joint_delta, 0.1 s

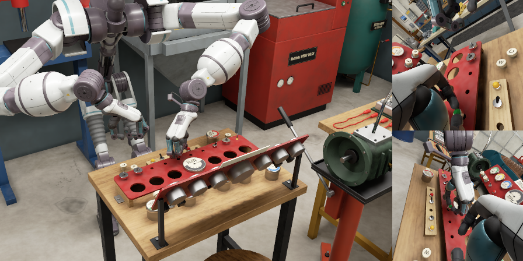R joints 87 54 -52 114 86 -71 -13, 664 -159 981, 0 0 -100, 42 91 0, 15, tips 24 33 133, 26 83 136, 9 54 93. L joints 133 37 -122 112 58 -32 41, 708 17 886, 12 4 -99, -61 79 -4, 4, tips 24 -39 134, 27 -72 136, 9 -56 80. Torso joints 417. Base. Camera 1916 -585 1806, -75 42 -51, 47 88 3

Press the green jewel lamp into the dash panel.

R500500500500500500500499t500500499i500499499m500501500 L498500500499498501501496t501495498i500505498m500500500 B500500500
